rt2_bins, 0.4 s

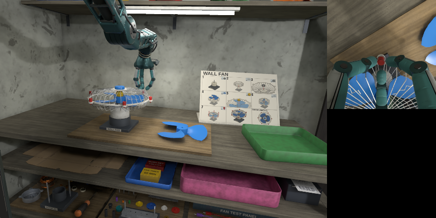R 496 429 185, -1 -1 -100, -24 -97 1, 20, tips 0 -19 153, 16 9 152, -16 9 152. Base. Camera 15 -513 370, 52 81 -27, 85 -53 5

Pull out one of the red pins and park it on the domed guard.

0 128 129 118 128 128 128 219 128 128 128 128 128 128 128 128 128 128 128 128
